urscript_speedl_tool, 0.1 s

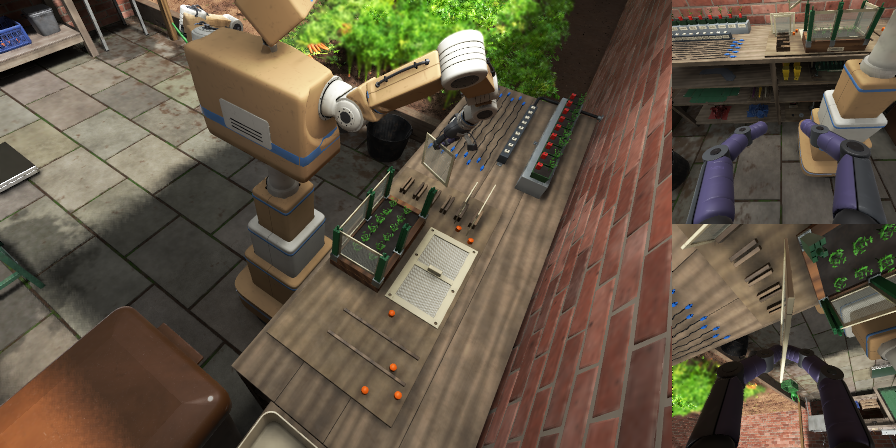R 385 738 917, -18 92 36, -90 -1 -43, 0, tips 0 -7 144, 0 6 146. L -237 833 1438, 71 51 -48, -56 0 -83, 38, tips 0 28 146, 0 -27 146. Base. Camera 1073, 3 79 61, 100 -4 0

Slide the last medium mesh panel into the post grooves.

speedl(in_tool([-0.063, 0.191, -0.086, -0.56, -0.19, -0.99]), a=5) # right
rq_move(255) # right
set_thumb([0.000, 0.000, 0.000]) # right
set_index([0.000, 0.000, 0.000]) # right
speedl(in_tool([-0.004, -0.002, -0.003, 0.00, 0.00, 0.00]), a=5) # left
rq_move(177) # left
set_thumb([0.000, 0.000, 0.000]) # left
set_index([0.000, 0.000, 0.000]) # left
set_base([0.000, 0.000, 0.00])
